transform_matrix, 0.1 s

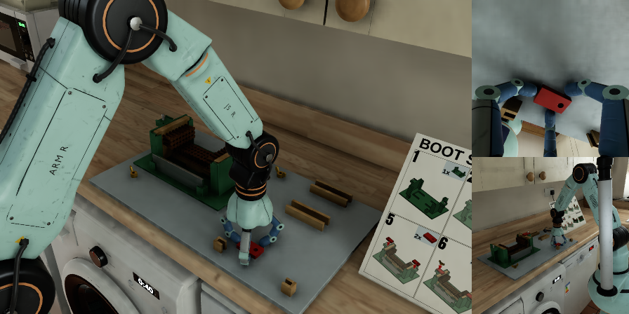R 407 -86 12, 1 -1 -100, 0 -100 1, 47, tips 0 -31 133, 28 16 133, -28 15 133. Base. Camera -124 -482 658, 65 54 -53, 64 -77 2
matrix: 1.000 0.001 0.005 0.407 0.001 -1.000 -0.012 -0.086 0.005 0.012 -1.000 0.012; gripper: 0.047; thumb: 0.000 -0.031 0.133; index: 0.028 0.016 0.133; middle: -0.028 0.015 0.133
base: 0.000 0.000 0.000

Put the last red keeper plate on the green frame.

matrix: 1.000 0.002 0.006 0.407 0.002 -1.000 -0.012 -0.086 0.006 0.012 -1.000 0.010; gripper: 0.039; thumb: 0.000 -0.028 0.133; index: 0.024 0.014 0.133; middle: -0.023 0.013 0.133
